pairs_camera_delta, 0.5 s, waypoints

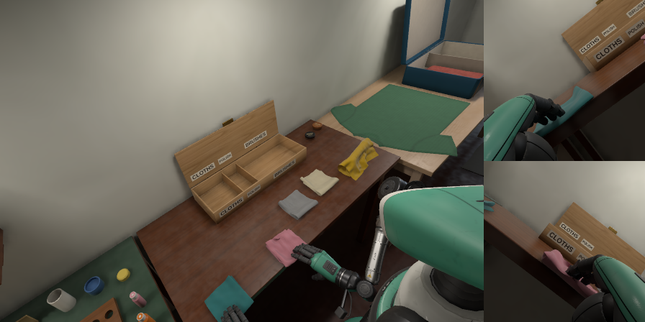R 230 386 909, -37 32 87, -64 -77 1, 96, tips 15 -12 123, 21 101 125, 4 105 126, -12 106 122, -28 104 102. L 1 529 799, -23 24 94, 52 85 -9, 96, tips 15 11 123, 21 -101 125, 4 -105 125, -13 -106 122, -28 -104 103. Base. Camera 1692, -15 -75 -65

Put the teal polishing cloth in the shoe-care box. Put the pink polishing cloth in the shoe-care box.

R: position x=+3 y=+1 z=-5 rotation rx=-0.4 ry=+0.5 rz=-0.5 grip=-1 thumb thumb_x=+0 thumb_y=+0 thumb_z=+0 index index_x=+1 index_y=-10 index_z=+2 middle middle_x=+0 middle_y=+0 middle_z=+0 ring ring_x=+0 ring_y=+0 ring_z=+0 little little_x=-1 little_y=-1 little_z=+1 | L: position x=+0 y=-1 z=-3 rotation rx=-0.8 ry=+0.4 rz=-0.2 grip=-2 thumb thumb_x=+0 thumb_y=+0 thumb_z=+0 index index_x=+0 index_y=+10 index_z=+2 middle middle_x=+0 middle_y=+0 middle_z=+0 ring ring_x=+0 ring_y=+0 ring_z=+0 little little_x=+0 little_y=+0 little_z=+0 | base forward=+0 left=+0 turn_left=+0.0
